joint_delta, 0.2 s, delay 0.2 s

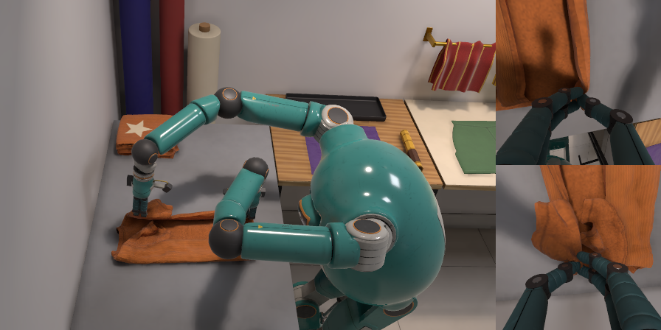R joints 119 38 -94 60 102 -78 -38, 643 -88 79, 8 -4 -100, 10 99 -3, 0, tips 0 -5 144, 12 6 147, -12 5 147. L joints 112 27 -80 115 -99 71 24, 321 -122 50, 1 -25 -97, 0 -97 25, 0, tips 0 6 144, 12 -1 146, -12 -5 146. Torso joints 407. Base. Camera 484 1099 1290, -9 -76 -65, -100 5 9

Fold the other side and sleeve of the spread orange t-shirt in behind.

R502433463452489498579500t500529481i500474485m500473484 L468533494540454466509500t500472481i500524485m500525486
